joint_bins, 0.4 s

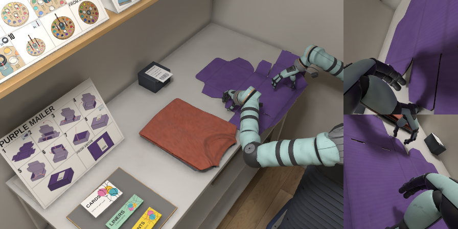R joints 29 34 -14 111 78 -97 22, 485 -179 45, 0 0 -100, 73 69 0, 70, tips 12 -2 104, 18 81 105, 4 80 105. L joints 53 31 -49 88 38 -69 48, 608 81 18, 28 14 -95, -85 50 -18, 35, tips 13 -16 105, 18 -63 105, 4 -63 105. Torso joints 239. Base. Camera -23 1058 1140, 49 -48 -72, -70 -71 0

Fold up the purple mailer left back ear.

118 120 126 118 112 144 110 223 128 128 128 128 128 128 128 128 128 128 128 128 128 128 128 128 110 128 128 128 128 128 128 128 128 128 128 128 128 128
